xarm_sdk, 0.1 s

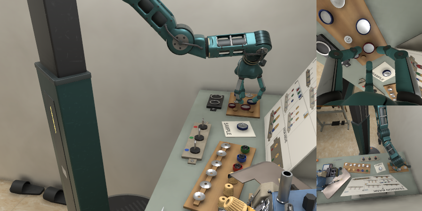R 495 -235 57, 2 0 -100, -41 -91 -1, 44, tips 0 -30 153, 26 15 152, -26 15 152. Base. Camera -363 -938 534, 49 76 -42, 83 -56 -4
arm.set_servo_cartesian([494.5, -234.9, 56.9, -179.7, -0.8, -24.5])
arm.set_gripper_position(251)
arm.move_thumb(0.0, -30.5, 152.5)
arm.move_index(25.9, 15.0, 152.2)
arm.move_middle(-25.9, 15.0, 152.2)
base.move(0.0, 0.0, 0.0)

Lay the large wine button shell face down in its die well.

arm.set_servo_cartesian([495.0, -234.1, 51.8, -179.6, 0.0, -24.2])
arm.set_gripper_position(253)
arm.move_thumb(0.0, -30.2, 152.1)
arm.move_index(25.9, 15.6, 152.3)
arm.move_middle(-25.9, 15.6, 152.3)
base.move(0.1, 0.0, 0.0)
